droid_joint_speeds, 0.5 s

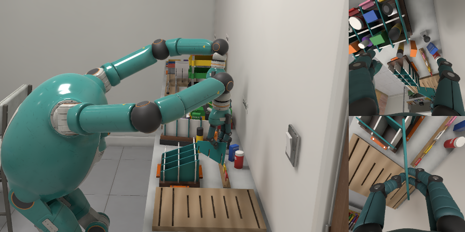R joints 120 66 -71 79 106 -97 1, 588 -210 161, 0 13 -99, 75 65 9, 0, tips 0 -8 144, 12 7 146, -12 7 146. L joints 138 57 -95 64 -56 95 6, 599 166 202, -8 -16 -98, 86 -51 1, 126, tips 0 75 145, 12 -74 147, -12 -74 146. Torso joints 371. Base. Camera 437 -1618 754, 0 94 -33, 100 1 2

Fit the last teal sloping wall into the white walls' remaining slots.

[0.07, -0.35, 0.07, 0.07, 0.11, -0.07, -0.22, 1.00, 0.000, 0.000, 0.000, 0.000, 0.000, 0.000, 0.000, 0.000, 0.000, 0.00, 0.00, 0.00, 0.00, 0.00, 0.00, 0.00, 0.00, 0.000, 0.000, 0.000, 0.000, 0.000, 0.000, 0.000, 0.000, 0.000, 0.001, 0.000, 0.000, 0.000]
